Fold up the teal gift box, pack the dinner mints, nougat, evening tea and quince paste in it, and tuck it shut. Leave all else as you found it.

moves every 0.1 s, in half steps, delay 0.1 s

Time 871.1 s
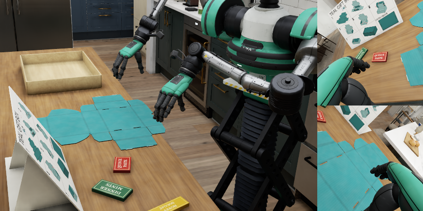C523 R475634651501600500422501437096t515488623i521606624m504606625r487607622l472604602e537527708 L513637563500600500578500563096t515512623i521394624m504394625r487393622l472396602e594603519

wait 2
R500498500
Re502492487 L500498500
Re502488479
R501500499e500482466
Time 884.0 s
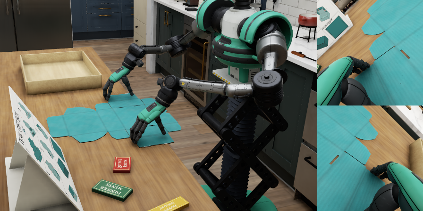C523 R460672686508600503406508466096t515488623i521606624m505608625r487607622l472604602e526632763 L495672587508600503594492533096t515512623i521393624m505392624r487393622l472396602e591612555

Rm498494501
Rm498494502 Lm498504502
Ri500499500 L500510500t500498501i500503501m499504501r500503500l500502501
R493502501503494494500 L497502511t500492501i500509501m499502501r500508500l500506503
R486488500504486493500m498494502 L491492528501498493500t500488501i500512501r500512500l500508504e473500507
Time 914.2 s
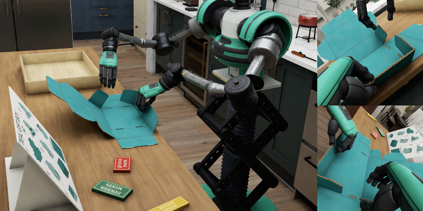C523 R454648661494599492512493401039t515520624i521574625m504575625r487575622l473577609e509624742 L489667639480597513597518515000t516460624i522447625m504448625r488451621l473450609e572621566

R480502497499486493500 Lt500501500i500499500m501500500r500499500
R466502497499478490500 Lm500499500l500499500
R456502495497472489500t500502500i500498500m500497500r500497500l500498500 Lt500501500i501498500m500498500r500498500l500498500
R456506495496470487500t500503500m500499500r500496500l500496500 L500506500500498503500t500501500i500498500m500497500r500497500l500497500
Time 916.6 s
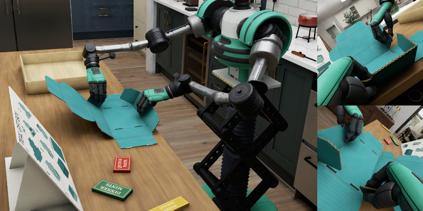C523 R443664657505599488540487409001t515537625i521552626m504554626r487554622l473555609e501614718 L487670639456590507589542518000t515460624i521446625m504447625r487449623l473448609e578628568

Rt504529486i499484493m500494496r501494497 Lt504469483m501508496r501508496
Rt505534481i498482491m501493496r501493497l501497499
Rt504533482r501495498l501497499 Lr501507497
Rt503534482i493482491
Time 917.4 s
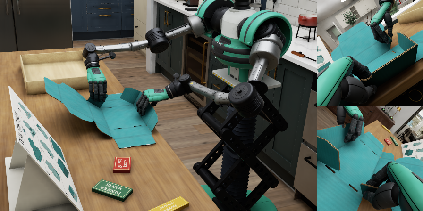C523 R443664657506599488540487409000t516540624i521551626m505552624r487552622l473551610e501614718 L487670639456589507589542518000t516459624i523447625m505447624r487449622l473449609e578628568

R511502503500500511500t503533483i498479490m500494498l502497499 L503498503503498489500m500507497r502508496
R521504507497500517500 L507496504503498480500e482486498
R530506507496500521500 L510498504506498472500e477482500
R532506507496502524500e530542571 L508498506506496469500e477484503
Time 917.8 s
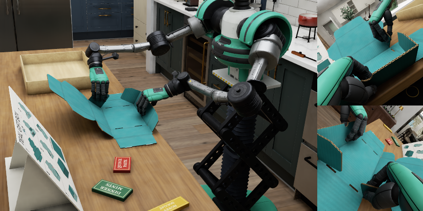C523 R446665658496599487542490410000t516540624i520551626m505552624r487551622l473550610e505623729 L488670640466593509593532520000t516459624i523447625m504447625r488449622l473449609e575625568

R531508506497502525500 L510496504506496469500
R531508506496504524500 L510496504507498468500
R531510506496504524500 L508498506507498468500
R528510506494504525500 L508498506507496468500
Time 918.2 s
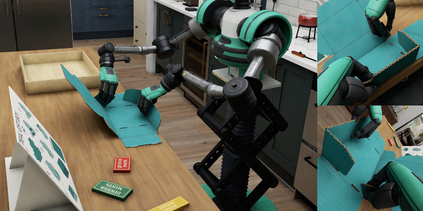C523 R452666659477596485542495409000t515540624i520552626m505552624r487551622l473550610e512629742 L491670641488598513597509523000t516460624i523447625m504447625r488449622l473449609e570623569

R527510507494504525500 L510500504507496468500
R527510507493504524500 L510500504507498470500
R527512507493504524500 L511500506507498473500
R525512506494506523500 L514500506504496479500
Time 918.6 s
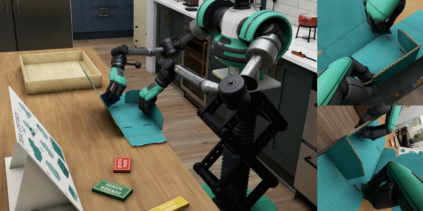C523 R457667660459589481540499408000t515540624i520551626m505552625r487551622l473550610e520634753 L494670642509598519596486524000t516460624i523447625m504447625r488449622l473449609e567622571

R523512506493506521500 L514500506503496483500
R517510506494504517500 L513500504502498487500
R511508506496502513500m500496498r501495497 L510502504500498492500
R506508503496502510500 L506502500
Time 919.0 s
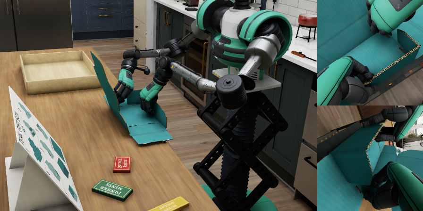C523 R461668661447582479538500407000t515540624i520551626m505552625r487551622l473550610e525635758 L497669644519596522594476525000t516460624i523447625m504447625r488449622l473449609e565622572

R501508501497502508500
R500508503494502511500 Lt502468484i496519491m500506497r501509495
R500510503493500515500 L503502500501500499500
R500512503493500518500
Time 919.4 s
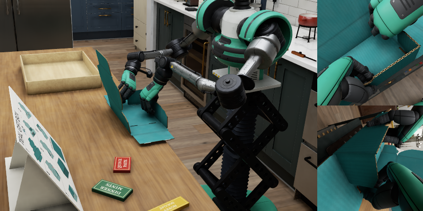C523 R462669661440576476537500407000t515540624i520551626m505552624r488551621l473550610e529636762 L497669644520596522593475526000t516460624i522447625m504447625r487449622l473449609e565622573

R500512500493502518500
R500512497493502518500 L503502497
R499512493494504517500
R497510491496504510500
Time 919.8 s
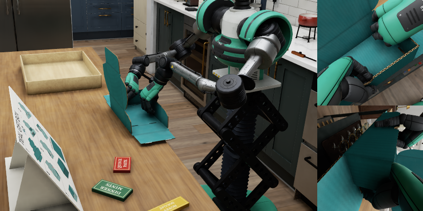C523 R463670661432568473537500407000t515540624i520551626m505552624r488551621l473550610e533637763 L497669644520595522593475525000t515459624i521447625m504447625r487449622l473449609e565622572

R499508493497502506500
R497508494499502504500
hold
hold
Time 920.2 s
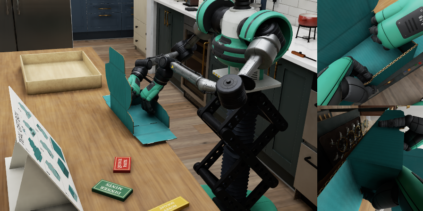C523 R463671659428564473535500406000t515540624i520552626m505552624r488551621l473550610e535639763 L497669644520595523593475526000t516459624i521446625m504447625r487450622l473449609e565622572

hold
Lt500483493i499510496m500503498r501504498
Lt501500500i500501500m500501500r500501500
Rt503532484i499478489r501497498l501498499 Lt500501500i500499500m500499500r500499500l500499500
Lt500501500i500499500m500498500r500498500l500498500
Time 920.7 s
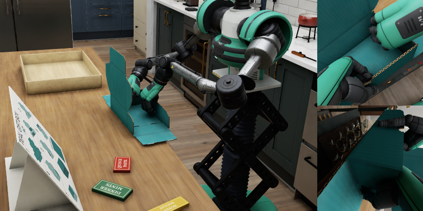C523 R463671659428564473535500406000t515540624i520552626m505552624r488551621l473550609e535639763 L497669644520595522593474526001t516461624i521445626m504446625r487449622l473449609e565622572

Rm499497499 Lt500501500i500498500m500498500r500498500l500497500
Lt500502500i500498500m500498500r500497500l500496500
Lt499508500i500491500m500492500r500489500l500491500
Lt499513500i500485499m500487500r500485500l499487500
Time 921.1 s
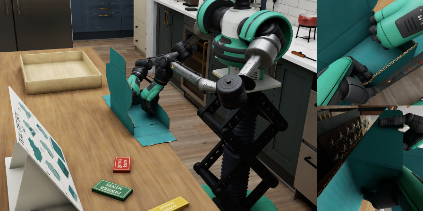C523 R463671659428564473535501406000t515540624i521552626m503552625r488551621l472550609e535639763 L498669644520595522593474526009t516464624i521440626m504442625r487443622l473444609e565622572

Li500489499r501489499l499486500
Li500496499r500493499l500491500
Rm501497499r500498499l502497499 Ll500494500
Lt500501500i500501500r500498500
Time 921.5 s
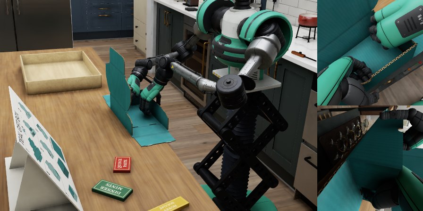C523 R463671659428564473535501406000t515540624i521552626m504552625r488551621l473550609e535639763 L498669644520595522593474526029t515475624i521430625m504431625r487431621l473430609e565622572

L497492500499500501500e494490497
L499476501499498504500
L499464501499496504500
L499456501497496506500
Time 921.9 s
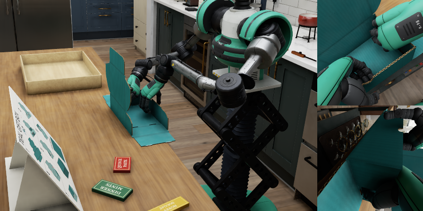C523 R463671659428564473535501406000t515540624i521552626m504552625r488551621l473550610e535639763 L498665644518596522593477527030t515475624i521431625m504431625r488430621l472428609e564620572

L500450503497498506500
L500450500499498504500
L500454500499498504500
L499458501499500504500
